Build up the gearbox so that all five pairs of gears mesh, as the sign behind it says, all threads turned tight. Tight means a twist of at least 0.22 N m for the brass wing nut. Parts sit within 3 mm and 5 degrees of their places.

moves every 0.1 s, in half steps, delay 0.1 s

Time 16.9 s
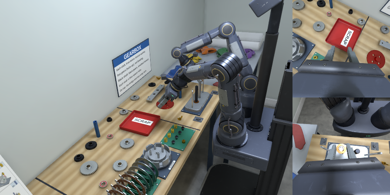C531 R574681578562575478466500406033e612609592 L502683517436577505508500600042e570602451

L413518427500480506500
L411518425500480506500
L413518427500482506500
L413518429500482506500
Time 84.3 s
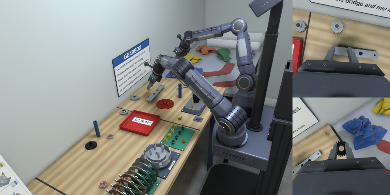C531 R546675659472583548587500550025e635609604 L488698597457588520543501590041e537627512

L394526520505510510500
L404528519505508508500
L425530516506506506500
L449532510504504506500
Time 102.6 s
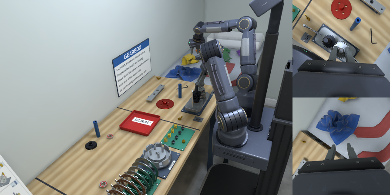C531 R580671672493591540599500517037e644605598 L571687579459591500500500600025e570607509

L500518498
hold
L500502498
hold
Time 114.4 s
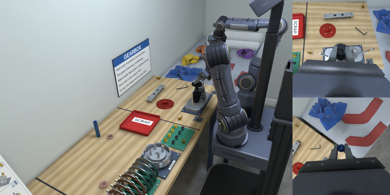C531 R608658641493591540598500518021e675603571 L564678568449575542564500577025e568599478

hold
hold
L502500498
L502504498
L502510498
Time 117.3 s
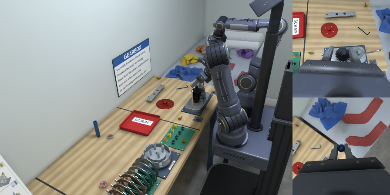C531 R608658641493591540598500518021e675603571 L560679566449576541563500578051e568599475

L400496448496484496500
L398512446496482496500
L398520448496482496500
L398524446496480496500
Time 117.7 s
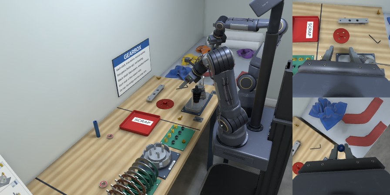C531 R607657641493591540598500518021e675603571 L537677555448578534554500584051e568600463

L398524446496480494500
L398526446496478494500
L400526448498478494500
L401526450498478494500
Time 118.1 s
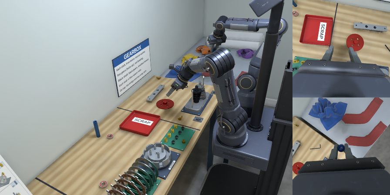C531 R607657641493591540598500518021e675603571 L516683544447581524541500591051e565601462

L400526446496478494500
L400526446496478494500
L404526449498478494500
L400526448498478494500
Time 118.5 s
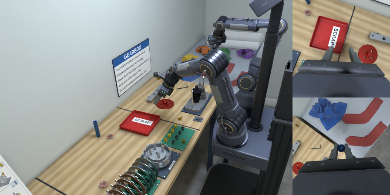C531 R607657641493591540598500518021e675603571 L498688535448584515528500596051e560602464

L400526448498478494500
L402526448498478494500
L404526449500478494500
L404524449500480494500
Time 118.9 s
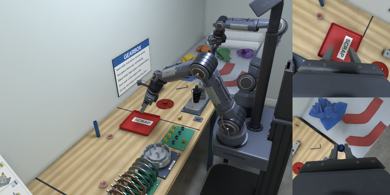C531 R607657641493591540598500518021e675603571 L477693525451587506513500599051e551606468

L402524446500480494500
L402526448500480494500
L402528448500480496500
L402528448500482496500
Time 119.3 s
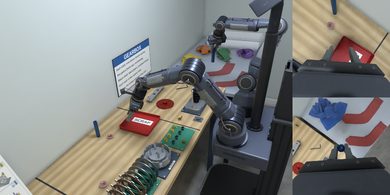C531 R607657641493591540598500518021e675603571 L455700513455590499497500600051e536616471

L406530449500484496500
L413532455500486496500
L430534465500488496500
L452536474500490498500
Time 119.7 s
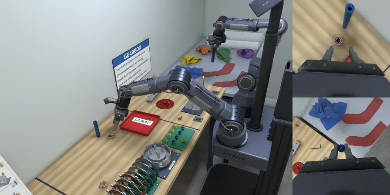C531 R607657641493591540598500518021e675603571 L438705504459591495487500599051e527625473

L475526486
L492510495
L500500498
hold
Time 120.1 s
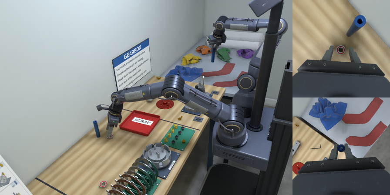C531 R607657641493591540598500518021e675603571 L431711501460591493483500598051e522632474

hold
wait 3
L504496500
hold
L502498500
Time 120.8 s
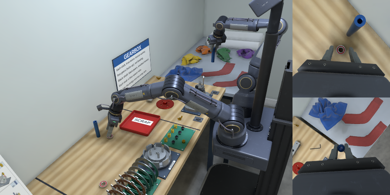C531 R607657641493591540598500518021e675603571 L431711501460591493483500598051e522631474

hold
L502502500
L502518498
L500536498
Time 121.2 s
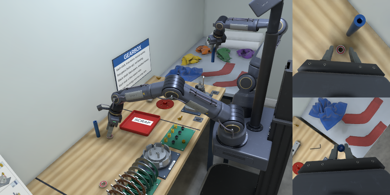C531 R607657641493591540598500518021e675603571 L431711501460591493483500598051e522631474

L500540498
L502528500
L502512500500500500500
hold
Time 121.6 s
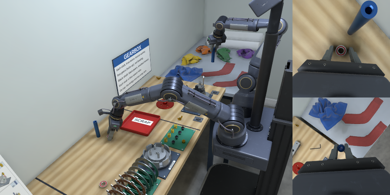C531 R607657641493591540598500518021e675603571 L431718501460591493483500598051e520634474

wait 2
L502498500500500500460
L502498500500500500460
L502498500500500500460
hold
L502498498500500500460
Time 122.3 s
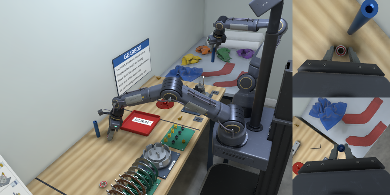C531 R607657641493591540598500518021e675603571 L431719501460591493483500598039e520634475

L502498498500500500465
hold
hold
L502484500
L506458502
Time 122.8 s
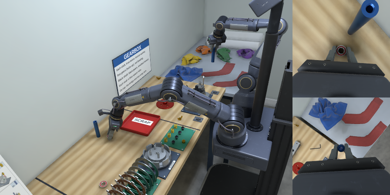C531 R607657641493591540598500518021e675603571 L431718501460592493483500598035e520634475

L519430509
L541416521
L564416535
L579432542
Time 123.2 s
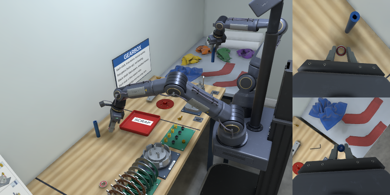C531 R607657641493591540598500518021e675603571 L436705504460591493483500598035e525628474

L591448547
L596462551
L598472554
L600478554
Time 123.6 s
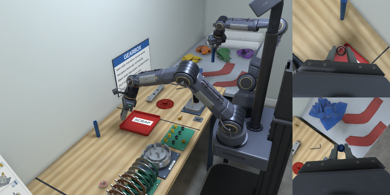C531 R607657641493591540598500518021e675603571 L457694516460591493483500598035e539614474

L600482554
L602482554
L602482556
L602482554
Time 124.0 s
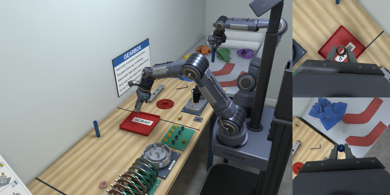C531 R607657641493591540598500518021e675603571 L475691525460591493483500598035e545609475

L602482556
L602484554
L600484554
L602482554
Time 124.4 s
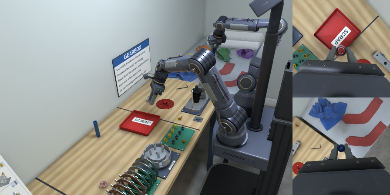C531 R607657641493591540598500518021e675603571 L495688537460591493483500598035e552605477

L602482554
L600482554
L600484554
L602482554
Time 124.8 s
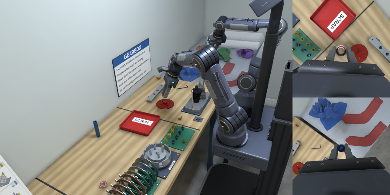C531 R607657641493591540598500518021e675603571 L516685548460591493483500598035e557603481

L600482552
L600482554
L598484554
L602484554
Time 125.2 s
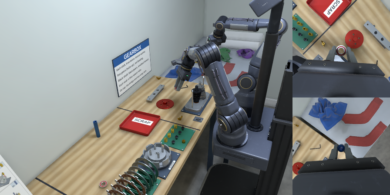C531 R607657641493591540598500518021e675603571 L536681560460591493482500598035e561603488

L600484552
L600484552
L598488552
L593494549
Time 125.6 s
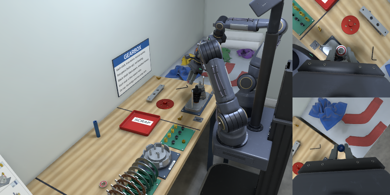C531 R607657641493591540598500518021e675603571 L559678572460591493483500598035e568604502

L579504540
L556514528
L531516514
L512508505
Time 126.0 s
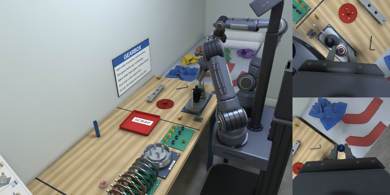C531 R608657641493591540598500518021e675603571 L571680579460591492482501598035e573606510

R500498496
L500498498
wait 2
L500498496
L498500494
hold
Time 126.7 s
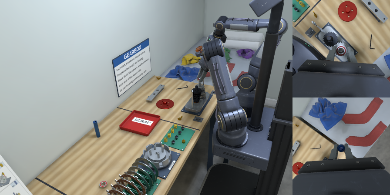C531 R607657641493591540598500518021e675603571 L572680580460591493483500598035e573607511

hold
hold
L502502496
L502508496
L502512496
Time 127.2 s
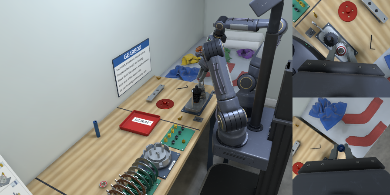C531 R607657641493591540598500518021e675603571 L571681579460591493483500598035e573607511

L500516498
L500524498
L500528498
L502524496
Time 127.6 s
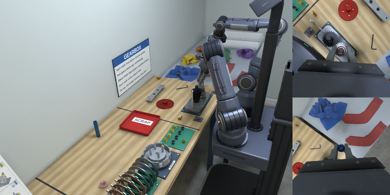C531 R607657641493591540598500518021e675603571 L571684579460591493483500598035e573607512

L502516498
hold
hold
L502498496
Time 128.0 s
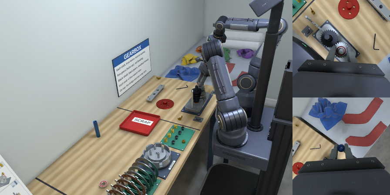C531 R607657641493591540598500518021e675603571 L571688579460591492482500598035e573608513

hold
L502498496500500500516
hold
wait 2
L500498498
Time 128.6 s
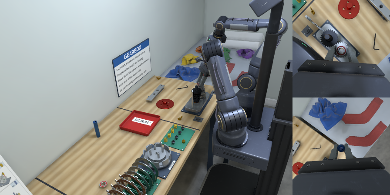C531 R607657641493591540598500518021e675603571 L572688579460591493483500598047e573608513

hold
L498494498
L498472494
L495446490
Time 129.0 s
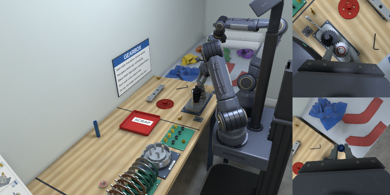C531 R607657641493591540598500518021e675603571 L571688579460591492483501598051e573608513

L476428468502498500500
L456432445502496500500
L437450425500492500500
L428476416500490500500
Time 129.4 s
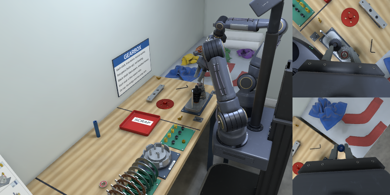C531 R607657641493591540598500518021e675603571 L564674570460591492480499598051e570603500

L425498410500488500500
L425508408500488500500
L425514406498486500500
L425518408498486500500
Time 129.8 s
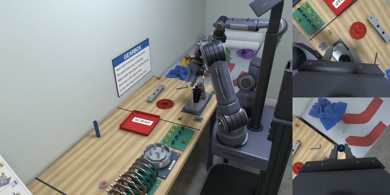C531 R607657641493591540598500518021e675603571 L550674554461592490473500596051e567600487

L426520412500486502500
L425520410500486502500
L425518410500486500500
L426518412500486500500
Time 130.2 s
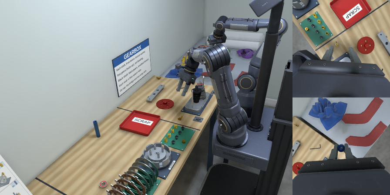C531 R607657641493591540598500518021e675603571 L533679534462591485462500593051e566600470

L427520410500484500500
L428520412500484500500
L428518412500486500500
L427518410500486502500
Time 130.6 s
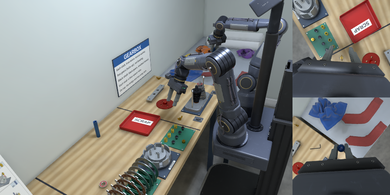C531 R607657641493591540598500518021e675603571 L520683518465592481454500589051e567600462

L427518410500484502500
L425518410500484502500
L426518412500484500500
L426520412500484500500
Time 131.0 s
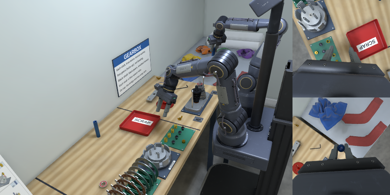C531 R607657641493591540598500518021e675603571 L504687500466592478444500583051e568601457

L426520412498484500500
L427520410498484502500
L426518412500484502500
L427518410500484502500
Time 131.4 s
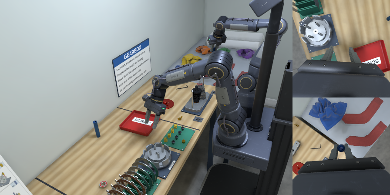C531 R607657641493591540598500518021e675603571 L489691482469591474435500576051e565602458

L428518414500484500500
L426520412500484500500
L426518412500486502500
L427518410500486502500
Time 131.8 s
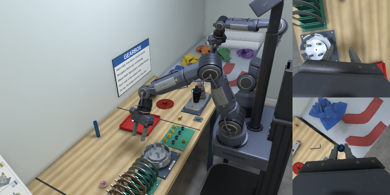C531 R607657641493591540598500518021e675603571 L474695464473592471427500568051e557604460

L428518412500486502500
L428520412500486500500
L428520414500488500500
L426520412500488502500
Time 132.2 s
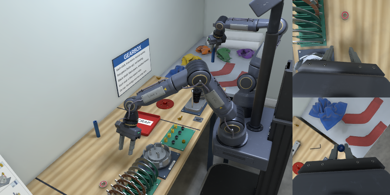C531 R607657641493591540598500518021e675603571 L457700444476592468420501560051e542613460

L426520412500488502500
L428522412500488502500
L432524421500488502500
L439528429500490502500
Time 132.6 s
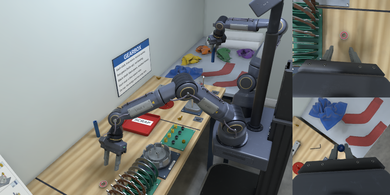C531 R607657641493591540598500518021e675603571 L444705428479592466416500554051e531623458

L454532446500494500500
L473530466498496500500
L489516485498498502500
L498504496
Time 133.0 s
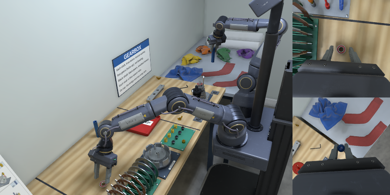C531 R607657640493591540598500518021e675603571 L435711419481592465413501550051e521636454

hold
hold
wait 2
L502496502
hold
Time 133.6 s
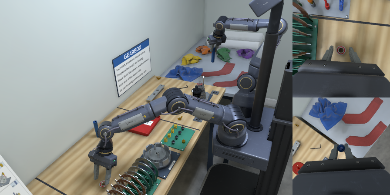C531 R607657640493591540598500518021e675603571 L435711418480591465413500550051e521637454

L504496502
hold
hold
hold
L500518500
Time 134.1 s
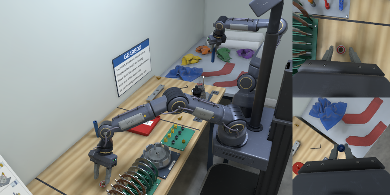C531 R607657640493591540598500518021e675603571 L435711419480591465413500550051e521637455

L500536500
L502540500
L502526500
L502512500
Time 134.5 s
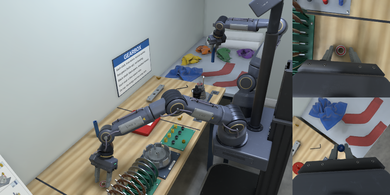C531 R607657640493591540598500518021e675603571 L435717419480591465413500550051e520639455

hold
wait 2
L502498500502500500460
L502498500502500500460
L502498500500500500460
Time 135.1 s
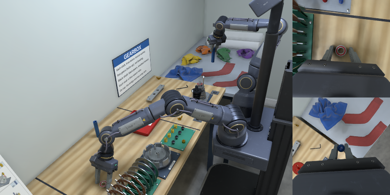C531 R607657640493591540598500518021e675603571 L435719419480591465413500550051e519640454

hold
L502498500500500500460
L502498500500500500490
L510486507500500500490
